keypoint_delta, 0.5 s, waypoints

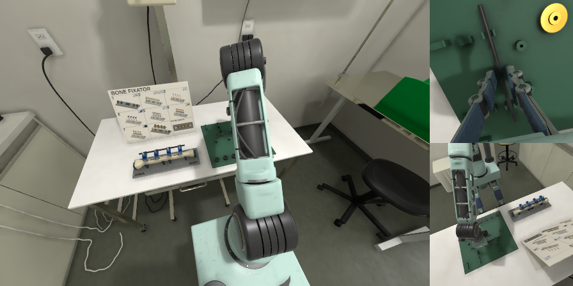R 115 618 627, 1 100 -1, 24 -1 -97, 22. Base. Camera 1421, 0 76 64, 100 0 0

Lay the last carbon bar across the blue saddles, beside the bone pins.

R500508500505499479495499521
